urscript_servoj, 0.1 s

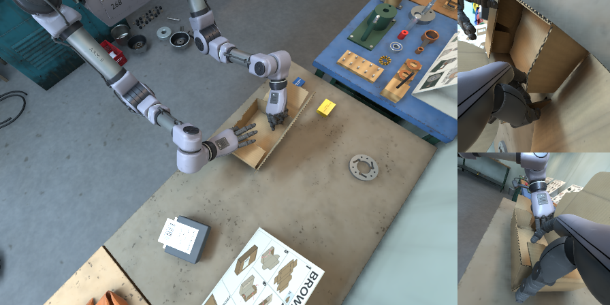R joints 27 -4 85 52 -97 -56, 533 -61 75, -11 34 -93, 27 91 31, 96, tips 11 -5 125, 24 90 124, 5 153 102, -20 144 97, -44 122 85. L joints 21 -8 88 14 -76 -90, 605 172 30, 49 26 -83, -20 96 18, 24, tips 12 -40 123, 26 -103 125, 5 -55 118, -12 -42 56, -28 -40 51. Torso joints 457. Base. Camera 783 -271 802, -28 22 -93, 71 70 -5
servoj([0.4652, -0.0771, 1.4765, 0.9063, -1.6966, -0.9739]) # right
rq_move(0) # right
set_thumb([0.011, -0.005, 0.125]) # right
set_index([0.024, 0.090, 0.124]) # right
set_middle([0.005, 0.153, 0.102]) # right
set_ring([-0.020, 0.144, 0.097]) # right
set_little([-0.044, 0.122, 0.085]) # right
servoj([0.3614, -0.1460, 1.5325, 0.2505, -1.3221, -1.5783]) # left
rq_move(191) # left
set_thumb([0.012, -0.040, 0.123]) # left
set_index([0.026, -0.103, 0.125]) # left
set_middle([0.005, -0.055, 0.118]) # left
set_ring([-0.012, -0.042, 0.056]) # left
set_little([-0.028, -0.040, 0.051]) # left
set_torso([0.457])
set_base([0.000, 0.000, 0.0000])

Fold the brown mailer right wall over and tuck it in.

servoj([0.3617, -0.0791, 1.6057, 0.9006, -1.5918, -0.9073]) # right
set_thumb([0.011, -0.006, 0.125]) # right
set_index([0.024, 0.085, 0.125]) # right
set_middle([0.005, 0.152, 0.103]) # right
set_ring([-0.020, 0.144, 0.098]) # right
servoj([0.3551, -0.1420, 1.5201, 0.2574, -1.3227, -1.5764]) # left
rq_move(232) # left
set_thumb([0.016, -0.053, 0.119]) # left
set_index([0.026, -0.108, 0.123]) # left
set_middle([0.005, -0.044, 0.112]) # left
set_little([-0.027, -0.039, 0.051]) # left
set_base([0.000, 0.000, 0.0002])
